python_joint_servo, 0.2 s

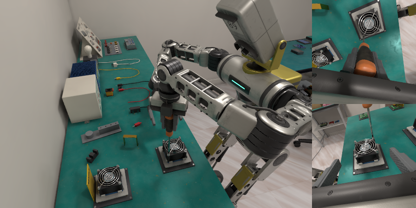R joints 87 68 -103 121 -33 29 -75, 382 -81 126, 11 92 -38, 99 -12 0, 110. L joints 109 21 -87 89 -73 100 -60, 432 51 221, 0 0 -100, -76 65 0, 29. Torso joints 367. Base. Camera 649 517 694, -28 -76 -59, -93 37 -3
right.servo_j([1.519, 1.182, -1.791, 2.119, -0.572, 0.498, -1.304])
right.gripper.move(0.110)
left.servo_j([1.899, 0.366, -1.512, 1.559, -1.267, 1.749, -1.045])
left.gripper.move(0.029)
torso.move(0.367)
base.move(0.000, 0.000, 0.000)

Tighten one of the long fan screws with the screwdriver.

right.servo_j([1.519, 1.181, -1.791, 2.117, -0.571, 0.499, -1.304])
left.servo_j([1.858, 0.366, -1.465, 1.557, -1.305, 1.779, -1.530])
left.gripper.move(0.000)
